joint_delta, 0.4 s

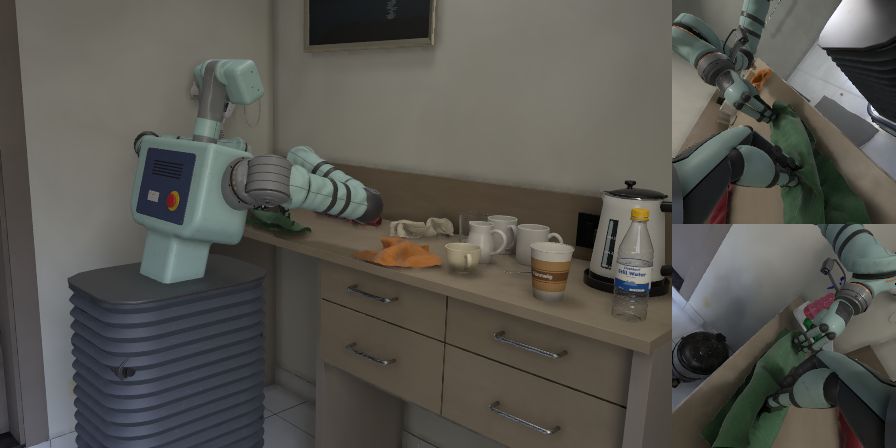R joints 83 27 -52 110 91 -89 32, 436 99 900, 14 -1 -99, 11 99 1, 0, tips 16 36 106, 17 47 106, 6 43 108. L joints 59 93 -42 124 131 -63 -29, 443 232 900, 14 2 -99, -9 100 0, 0, tips 12 -35 106, 22 -40 105, 2 -41 107. Torso joints 151. Base. Camera -797 -1386 1259, 68 70 -20, 72 -70 2

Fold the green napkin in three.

R499499496502515500512500t498521492i500486494m498489494 L494505498502520493498500t502479492i494511495m501508496 B500500500
